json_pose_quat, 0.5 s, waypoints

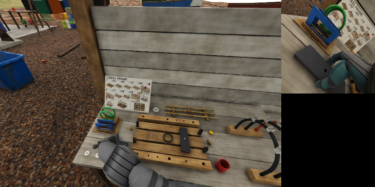R 384 403 18, 0 0 -100, 100 -7 0, 60, tips 13 3 104, 18 76 106, 4 76 105. Base. Camera 23 172 812, 75 10 -65, 13 -99 0
{"arm": {"position": [0.384, 0.403, 0.018], "rotation": [0.000, -0.731, -0.683, 0.002], "gripper": 0.060, "thumb": [0.013, 0.003, 0.104], "index": [0.018, 0.076, 0.106], "middle": [0.004, 0.076, 0.105]}, "base": [0.000, 0.000, 0.000]}

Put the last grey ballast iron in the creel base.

{"arm": {"position": [0.385, 0.403, 0.017], "gripper": 0.036, "thumb": [0.014, 0.028, 0.100], "index": [0.017, 0.060, 0.104], "middle": [0.004, 0.064, 0.104]}}
